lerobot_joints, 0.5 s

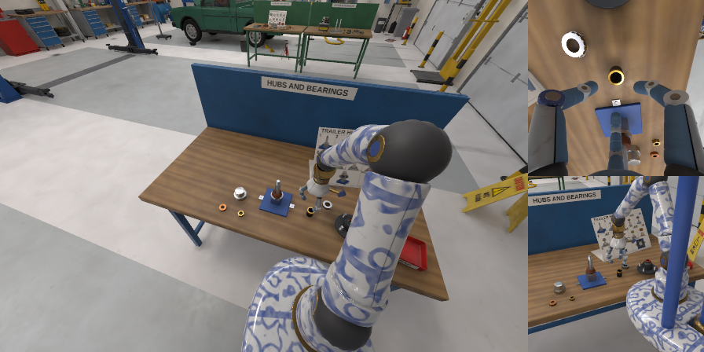R joints 16 25 14 117 -10 39 -121, 464 -31 108, 1 0 -100, -57 82 -1, 59, tips 0 -38 146, 32 19 146, -32 18 146. Torso joints 578. Base. Camera 19 156 760, 67 4 -75, 6 -100 0
{"j1.pos": 16.3, "j2.pos": 25.2, "j3.pos": 14.2, "j4.pos": 116.7, "j5.pos": -9.8, "j6.pos": 38.9, "j7.pos": -120.6, "grip.pos": 42, "thumb_x.pos": 0.0, "thumb_y.pos": -37.9, "thumb_z.pos": 146.3, "index_x.pos": 32.4, "index_y.pos": 18.6, "index_z.pos": 146.5, "middle_x.pos": -32.4, "middle_y.pos": 18.3, "middle_z.pos": 146.1, "t1.pos": 577.9, "forward.pos": 0.0, "left.pos": 0.0, "turn_left.pos": 0.0}

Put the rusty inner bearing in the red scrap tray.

{"j1.pos": 9.5, "j2.pos": 20.1, "j3.pos": 18.2, "j4.pos": 105.1, "j5.pos": -7.2, "j6.pos": 55.8, "j7.pos": -112.2, "grip.pos": 42, "thumb_x.pos": 0.0, "thumb_y.pos": -38.2, "thumb_z.pos": 146.2, "index_x.pos": 33.1, "index_y.pos": 19.1, "index_z.pos": 146.4, "middle_x.pos": -33.0, "middle_y.pos": 18.6, "middle_z.pos": 146.1, "t1.pos": 577.8, "forward.pos": 0.1, "left.pos": 0.2, "turn_left.pos": 0.0}
